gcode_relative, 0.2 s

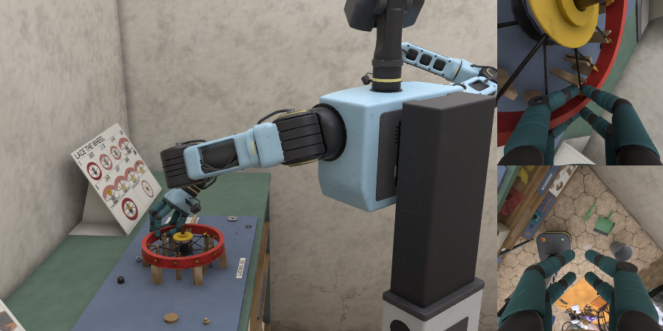R 332 -341 333, 0 0 -100, 1 -100 0, 13, tips 19 -14 131, 19 15 131, -19 15 131, -19 -14 131. L 534 334 84, 7 68 -73, -1 73 68, 0, tips 18 9 130, 19 -8 130, -19 -6 129, -19 6 129. Base. Camera -688 904 683, 77 -56 -30, -59 -81 -2

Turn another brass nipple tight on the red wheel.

T2 G91 G1 X0.5 Y0.4 Z0.0 A-5.2 B-1.9 C1.6 S0.5
